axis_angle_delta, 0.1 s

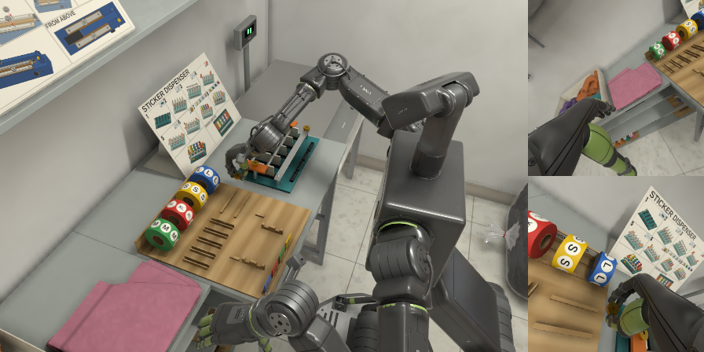R 539 -149 865, 1 0 -100, 95 -32 1, 17, tips 15 30 125, 24 62 126, 6 61 125, -10 43 57, -22 42 51. L 311 440 1020, -1 0 -100, -100 0 1, 96, tips 15 12 123, 21 -106 124, 4 -106 125, -13 -107 122, -28 -104 102. Base. Camera 147 783 1792, 23 -70 -68, -95 -31 0

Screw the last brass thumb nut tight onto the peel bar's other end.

right position: -1.0 -0.6 0.2; rotation: 0.03 0.00 1.00 16.0; gripper: 0.2; thumb: 0.2 0.9 -0.2; index: -0.2 -0.8 -0.2; middle: 0.0 -0.2 -0.1; ring: -0.1 0.0 0.0; little: 0.0 0.0 0.0
left position: 0.0 0.0 0.0; rotation: 0.90 -0.44 -0.04 0.1
base: 0.0 0.0 0.0
